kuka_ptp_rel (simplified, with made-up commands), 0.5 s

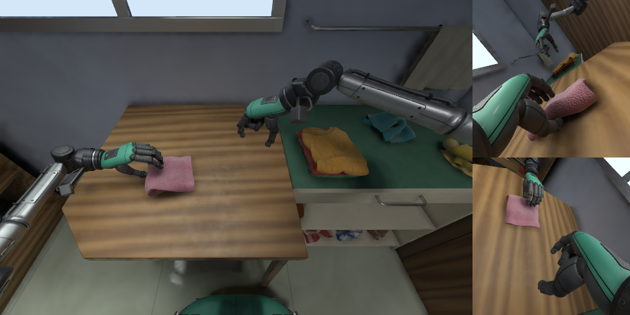R joints 83 46 -78 101 90 -54 -15, 518 -52 931, 3 6 -100, 41 91 7, 39, tips 14 10 124, 15 84 125, 7 43 74, -10 41 66, -22 39 60. L joints 30 39 -14 62 121 -87 -97, 500 259 812, 11 -66 -75, -14 73 -67, 44, tips 15 -18 124, 21 -77 125, 4 -77 125, -13 -78 121, -27 -80 109. Torso joints 237. Base. Head 0 41. Camera 140 0 1286, 66 0 -75, 0 -100 0

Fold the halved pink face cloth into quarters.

R: GRIP(39.2)
L: PTP_REL {A1 0.10, A2 -0.22, A3 -0.11, A4 0.10, A5 -0.16, A6 0.23, A7 0.13}
L: GRIP(40.7)
L: SET_thumb({thumb_x 0.9, thumb_y -4.9, thumb_z -0.5})
L: SET_index({index_x -0.5, index_y 2.9, index_z -0.5})
L: SET_middle({middle_x 0.0, middle_y 0.9, middle_z 0.0})
L: SET_ring({ring_x 0.0, ring_y 5.8, ring_z 0.0})
L: SET_little({little_x -0.1, little_y 4.9, little_z 0.0})
